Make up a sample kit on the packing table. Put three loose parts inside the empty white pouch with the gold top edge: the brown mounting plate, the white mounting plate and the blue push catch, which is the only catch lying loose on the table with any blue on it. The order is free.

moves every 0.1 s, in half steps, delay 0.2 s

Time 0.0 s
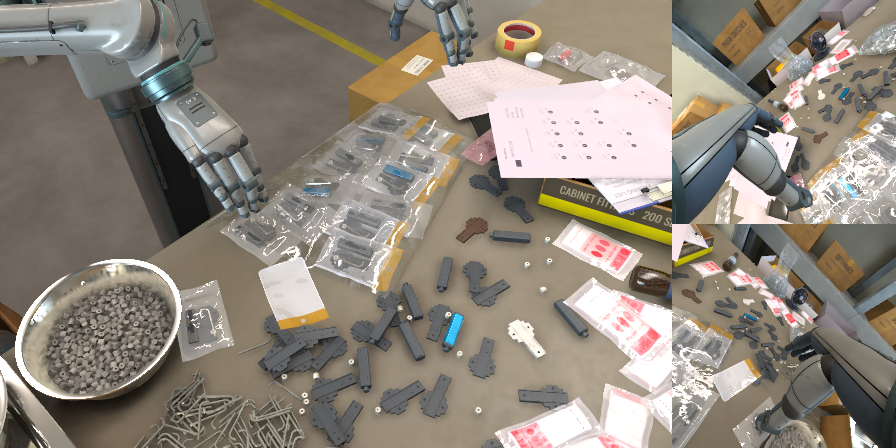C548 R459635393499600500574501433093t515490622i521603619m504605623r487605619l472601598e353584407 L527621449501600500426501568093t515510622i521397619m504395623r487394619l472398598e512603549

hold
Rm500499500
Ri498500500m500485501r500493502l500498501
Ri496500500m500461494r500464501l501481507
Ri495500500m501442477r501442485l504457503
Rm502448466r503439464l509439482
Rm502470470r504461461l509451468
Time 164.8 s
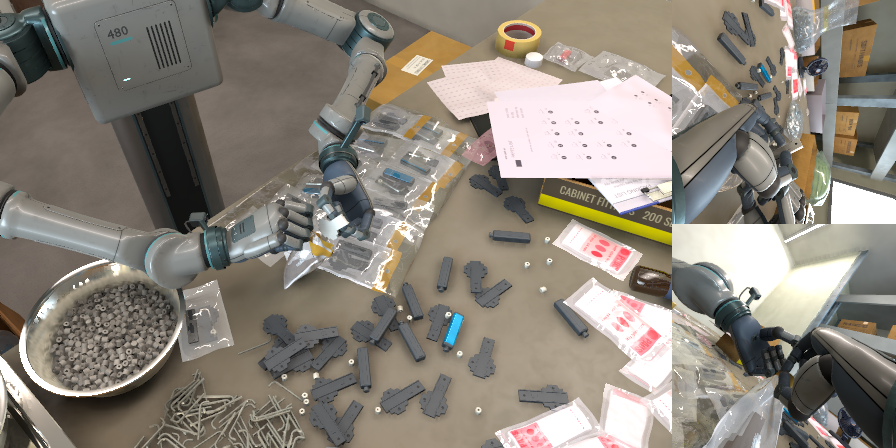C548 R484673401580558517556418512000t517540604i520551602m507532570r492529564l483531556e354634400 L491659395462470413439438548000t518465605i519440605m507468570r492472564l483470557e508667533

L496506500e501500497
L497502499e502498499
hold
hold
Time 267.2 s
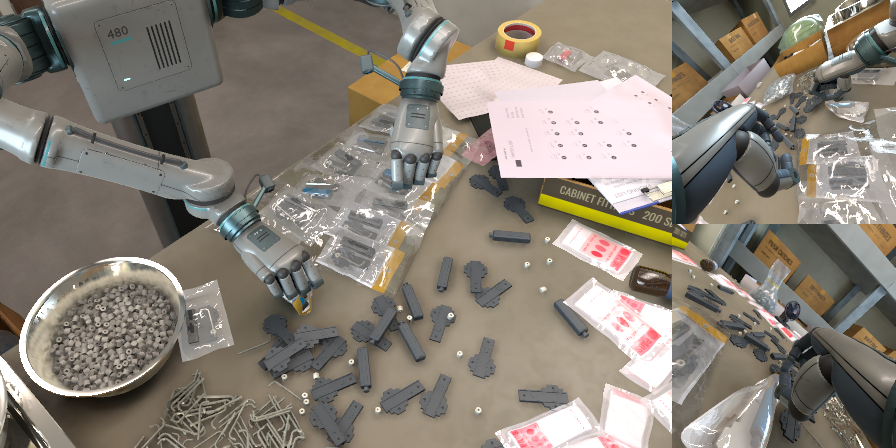C548 R481686380531591472567458439000t516540604i521550602m507532569r492529564l483531556e374609405 L515660416485598487508514599006t517470604i518433605m506464587r491469578l481468570e518633530

hold
hold
hold
hold
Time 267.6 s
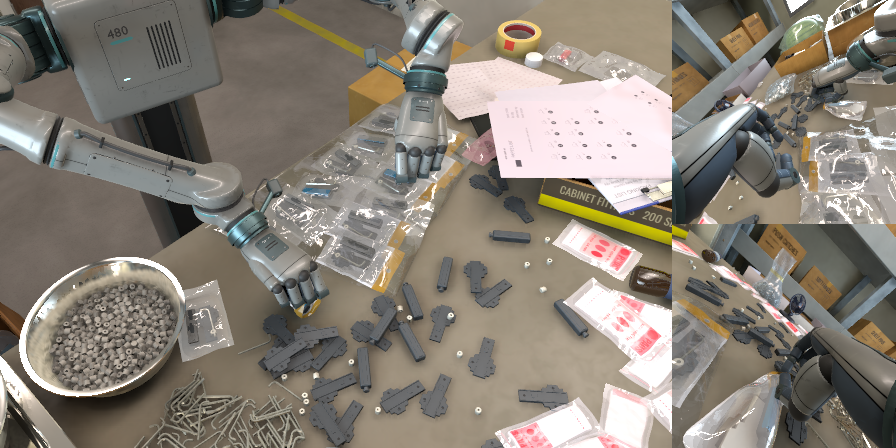C548 R482688379527593475568463437000t516540604i520550602m507532569r492529564l483531556e376609406 L516659417485598488508514599006t517470604i518433605m506464587r491469578l481468570e518633531

R499502498502500504500
R501506497505500506500
R501508497508500507500
R499508498508500507500
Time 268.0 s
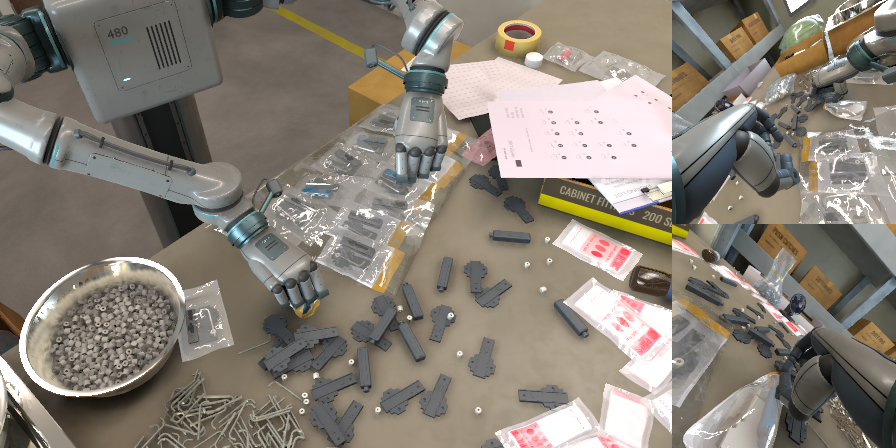C548 R482688379526593475568464437000t516540604i520550602m507532569r492529564l483531556e376609406 L516659417485598488508514599006t517470604i518433605m506464587r491469578l481468570e518633531

R499504498
Rm500500501
hold
hold
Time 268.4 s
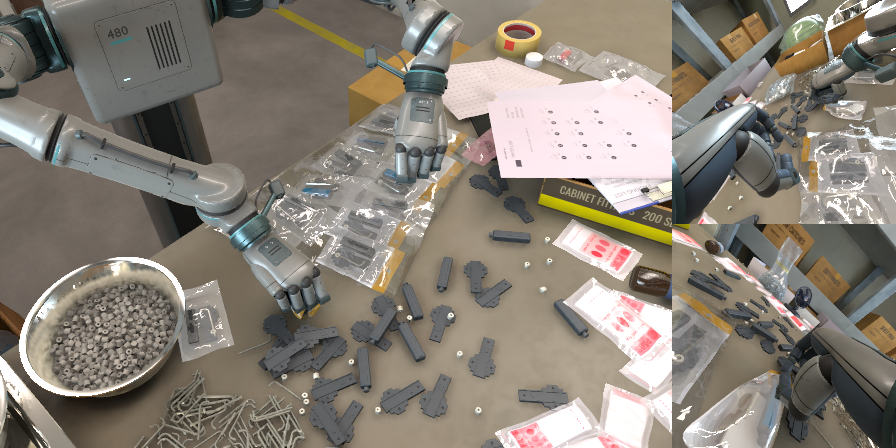C548 R482690379522595480570470435000t516540604i520550602m507532569r492529564l483531556e378608407 L516659417485598488508514599006t517470604i518433605m506464587r491469578l481468570e518633531

Rt503505497i501497498m500501502r499500500l500500502
Rt502499501i499505501m500501507r500500504l500500506
Rt501491500i498514503m500503513r500501509l500501511
Rt500490500i497516504m499504511r500501507l500501508
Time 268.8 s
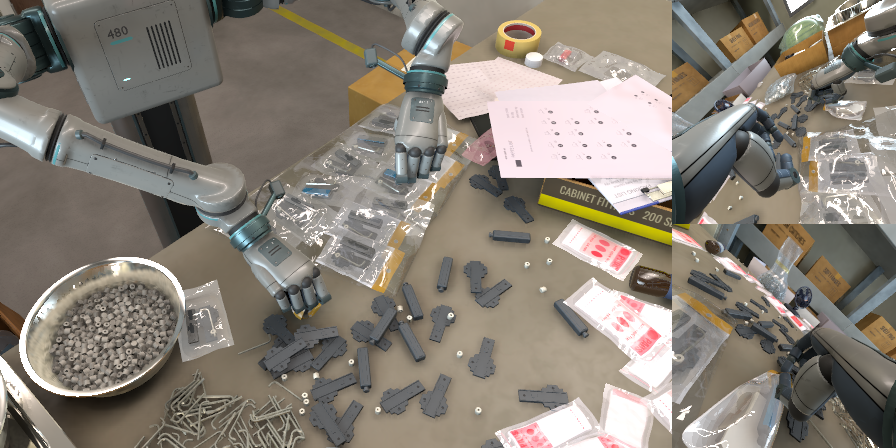C548 R482690379522595480570470435000t516540604i521551602m507533572r492529565l482531558e378608407 L516659417485598488508514599006t517470604i518433605m506464587r491469578l481468570e518633531

Rt500489499i497513502m499503509
Rt501492502i499506501m500501505r499501503l500501502
Rt500494501m500500504l500501502
Rt501495501r500501503l500501502
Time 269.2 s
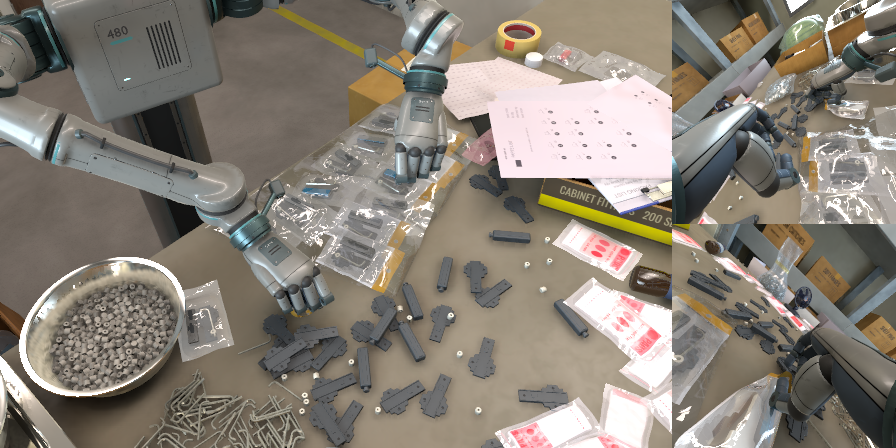C548 R482689379522595480570470435006t517530603i518567605m506536584r492530573l482531565e378608407 L516659417485598488508514599006t517470604i518433605m506464587r491469578l481468570e518633531

Rr500501503l500501502
Rt501497500l500501502
Rt500498500l500500503
R500502500t500499500
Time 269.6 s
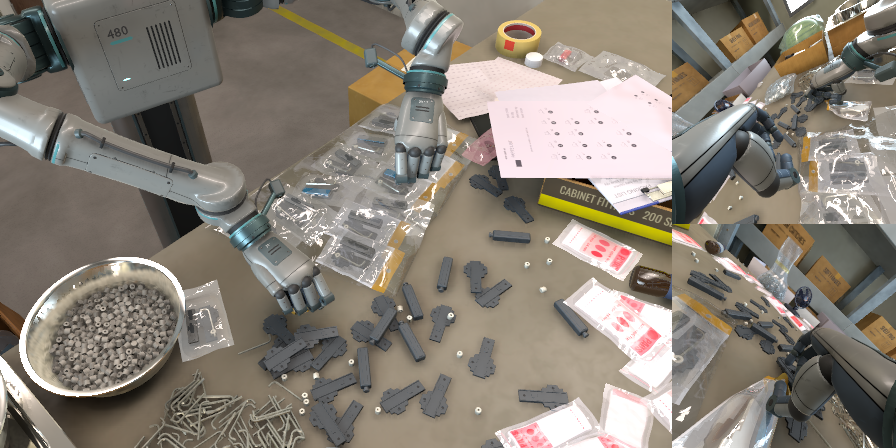C548 R482689379522595480570470435011t518526604i518568605m506536587r491531577l482533568e378608407 L516659417485598488508514599006t517470604i518433605m506464587r491469578l481468570e518633531

R500498500t500500499
R500494500
R500484500t500501500e496496500
R500472500499502498500t500502501e492488502
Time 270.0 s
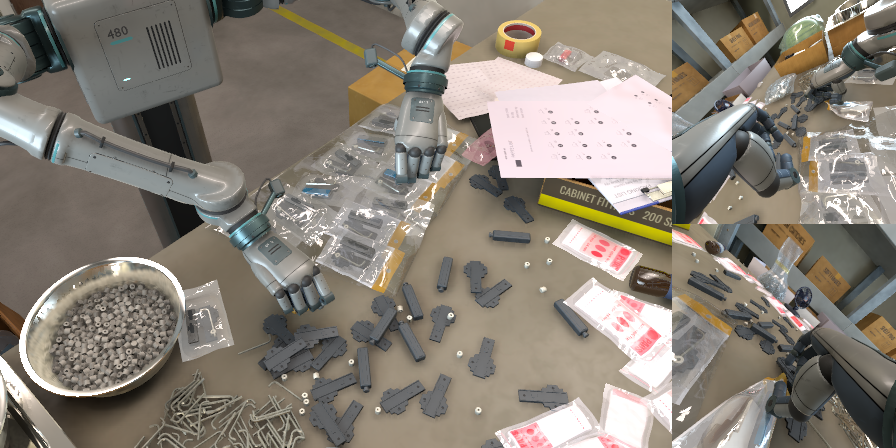C548 R482689379522595480570470435011t518525604i518568605m506536587r491532578l482532570e378608407 L516659417485598488508514599006t517470604i518433605m506464587r491469578l481468570e518633531

R496452500497504499500e487474506
R486430498497504499500t500501500
R466426493497506497500
R443436486497506497500
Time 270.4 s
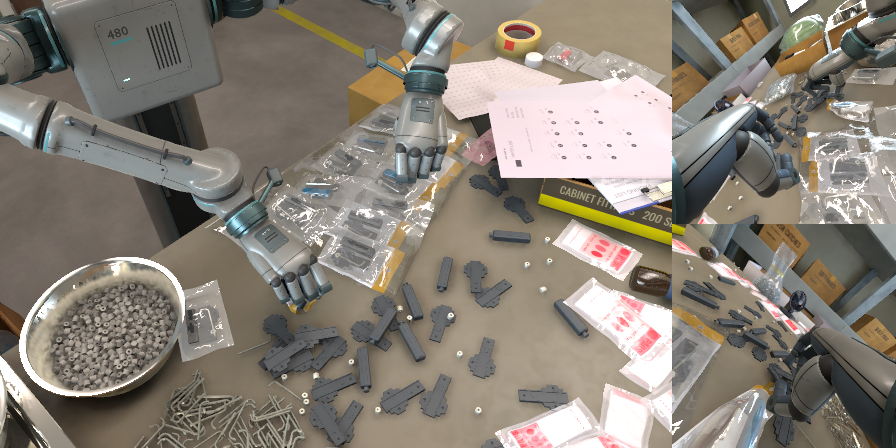C548 R481681379522595478568469434010t518527604i518568605m506536587r491532578l482532570e376605407 L516659417485598488508514599006t517470604i518433605m506464587r491469578l481468570e518633531

R428448482497506497500
R424454482498506496500
R421458481498506496500
R423460480497506497500e416486510
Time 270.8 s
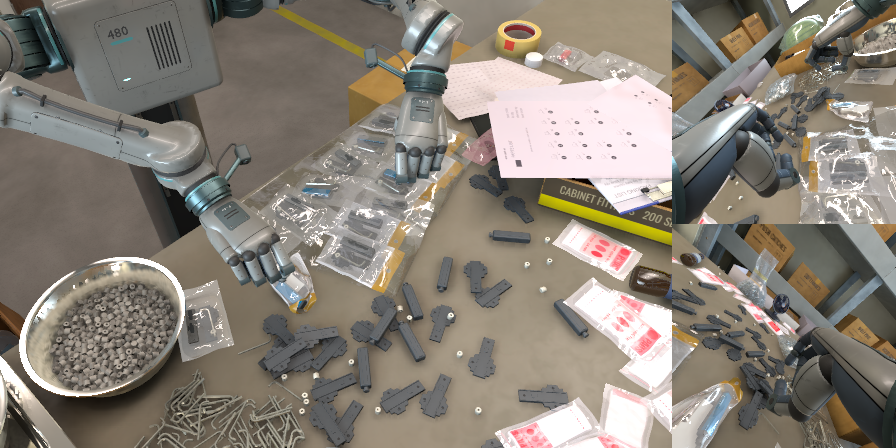C548 R469667376524594475565465432010t518527604i518568605m506536587r491532578l482532570e363595409 L516659417485598488508514599006t517470604i518433605m506464587r491469578l481468570e518633531

R433464484497504499500e428492511
R451474489e448494511
R473486493500502500500
R489496496
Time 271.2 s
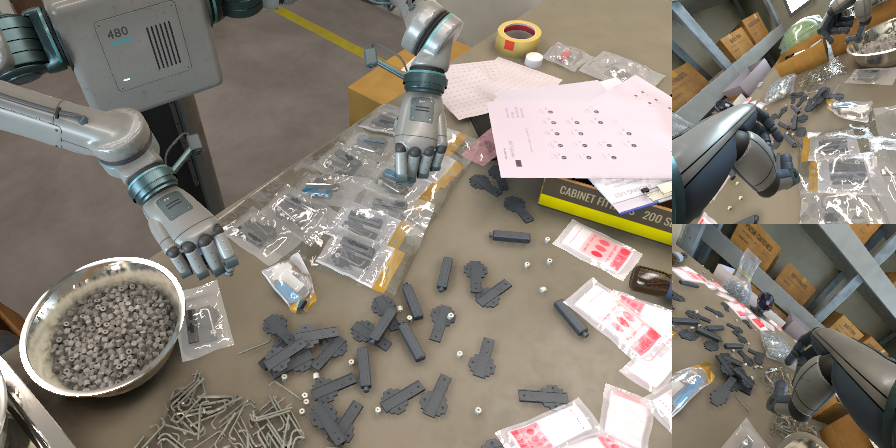C548 R452658372525593472561462431010t518527604i518568605m506536587r491532578l482532570e343592411 L516659417485598488508514599006t517470604i518433605m506464587r491469578l481468570e518633531

hold
hold
hold
hold
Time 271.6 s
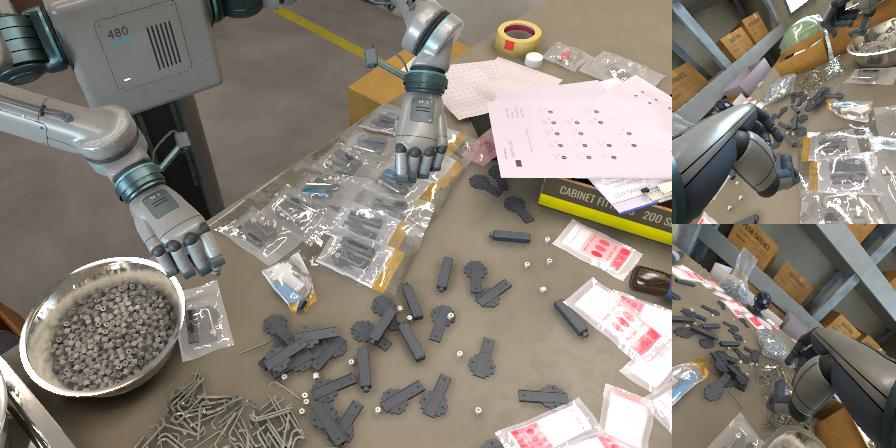C548 R451658371525593472561463430010t518527604i518568605m506536587r491532578l482532570e342592412 L516659417485598488508514599006t517470604i518433605m506464587r491469578l481468570e518633531

hold
hold
hold
hold
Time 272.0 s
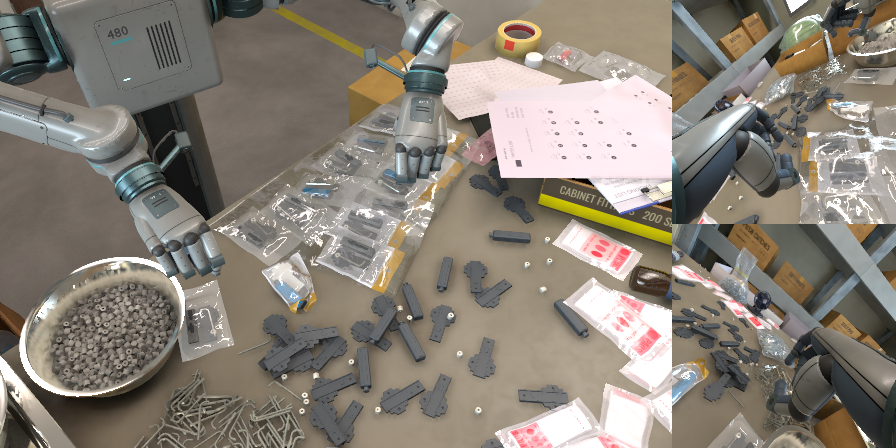C548 R451658371525593472561463430010t518527604i518568605m506536587r491532578l482532570e342592412 L516659417485598488508514599006t517470604i518433605m506464587r491469578l481468570e518633531

hold
hold
hold
hold
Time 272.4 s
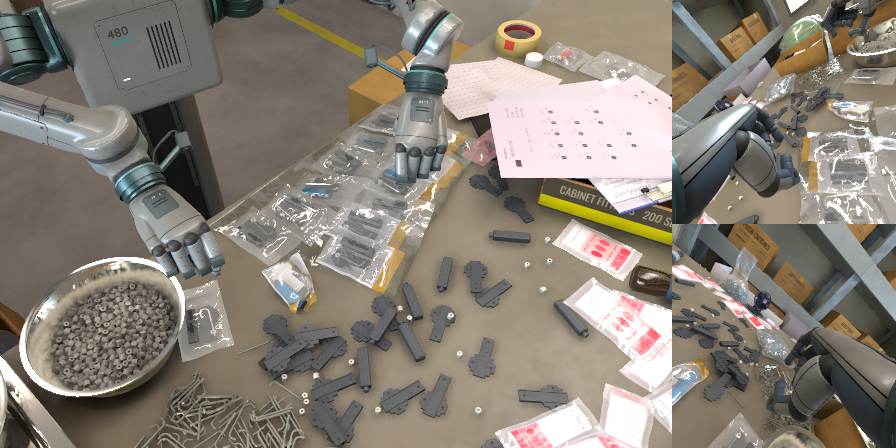C548 R451658371525593472561463430010t518527604i518568605m506536587r491532578l482532570e342592412 L516659417485598488508514599006t517470604i518433605m506464587r491469578l481468570e518633531

done
